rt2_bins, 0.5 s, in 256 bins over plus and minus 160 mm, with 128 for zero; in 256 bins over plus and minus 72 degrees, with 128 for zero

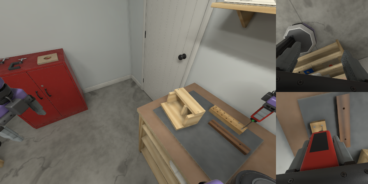R 281 -710 195, 0 -1 -100, -25 97 -1, 46. L 421 282 321, 0 0 -100, 93 -37 0, 88. Base. Head -15 43. Camera 129 -20 656, 71 -20 -68, -27 -96 0

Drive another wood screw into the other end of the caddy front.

0 128 128 128 128 128 128 156 128 128 128 128 128 128 15 128 128 128 128 128
